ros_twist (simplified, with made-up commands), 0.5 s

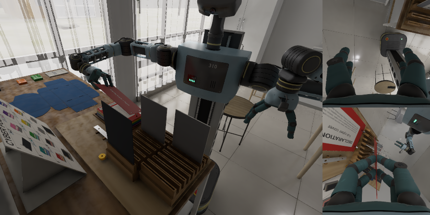R 354 -388 206, -1 94 -34, -46 29 84, 0, tips 18 -5 130, 19 5 131, -19 5 131, -19 -5 130. L 273 298 234, 0 0 -100, 0 -100 0, 112, tips 19 66 131, 19 -66 131, -19 -66 131, -19 66 131. Base. Camera 854 209 576, -72 -42 -55, -53 85 5

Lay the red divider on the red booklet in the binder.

right_twist: {linear: {x: -0.038, y: -0.048, z: -0.086}, angular: {x: 0.40, y: 0.52, z: -0.34}}
right_gripper: {position: 0.000}
right_thumb: {thumb_x: 0.000, thumb_y: 0.000, thumb_z: 0.000}
right_index: {index_x: 0.000, index_y: 0.000, index_z: 0.000}
right_middle: {middle_x: 0.000, middle_y: 0.000, middle_z: 0.000}
right_ring: {ring_x: 0.000, ring_y: 0.000, ring_z: 0.000}
left_twist: {linear: {x: 0.000, y: 0.000, z: 0.000}, angular: {x: 0.00, y: 0.00, z: 0.00}}
left_gripper: {position: 0.112}
left_thumb: {thumb_x: 0.000, thumb_y: 0.000, thumb_z: 0.000}
left_index: {index_x: 0.000, index_y: 0.000, index_z: 0.000}
left_middle: {middle_x: 0.000, middle_y: 0.000, middle_z: 0.000}
left_ring: {ring_x: 0.000, ring_y: 0.000, ring_z: 0.000}
cmd_vel: {linear: {x: 0.000, y: 0.000}, angular: {z: 0.000}}
